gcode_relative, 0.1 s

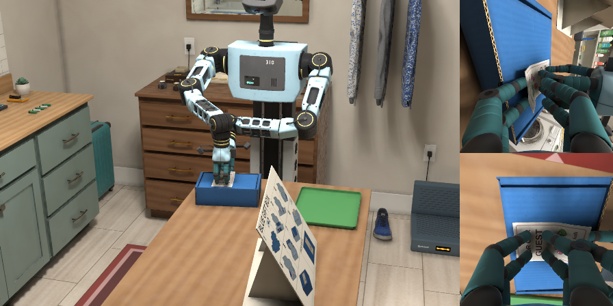R 558 -28 948, -1 0 -100, -98 -21 1, 15, tips 18 -15 131, 19 16 131, -19 16 131, -19 -15 131. L 492 -41 959, 82 18 -54, 54 6 84, 19, tips 19 15 130, 19 -20 131, -19 -18 131, -19 17 130. Base. Camera 2497 658 1842, -88 -30 -36, -32 95 -1

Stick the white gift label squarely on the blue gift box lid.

T1 G91 G1 X0.0 Y0.0 Z0.0 A0.0 B0.0 C0.0 S19.4
T1 M100 (thumb) 0.5 -1.3 1.1
T2 G91 G1 X-0.3 Y0.1 Z0.4 A0.0 B0.2 C0.0 S22.2
